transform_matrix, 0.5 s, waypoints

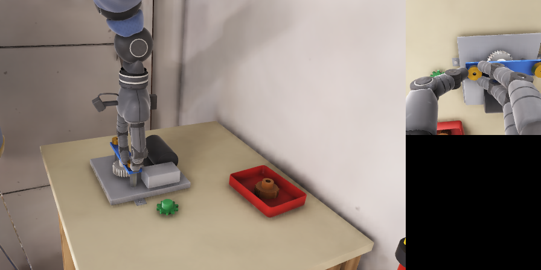R 508 -98 940, 0 0 -100, -19 98 0, 15, tips 0 -20 176, 15 17 178, -15 17 178. Camera 486 -861 1371, 21 88 -43, 98 -19 8
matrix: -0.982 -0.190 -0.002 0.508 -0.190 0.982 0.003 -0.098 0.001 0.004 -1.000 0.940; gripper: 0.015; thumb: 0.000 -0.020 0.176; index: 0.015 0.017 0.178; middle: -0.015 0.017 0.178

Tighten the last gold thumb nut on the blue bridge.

matrix: -0.995 0.102 -0.002 0.507 0.102 0.995 0.005 -0.099 0.003 0.005 -1.000 0.940; gripper: 0.000; thumb: 0.000 -0.003 0.169; index: 0.015 0.004 0.172; middle: -0.015 0.003 0.172
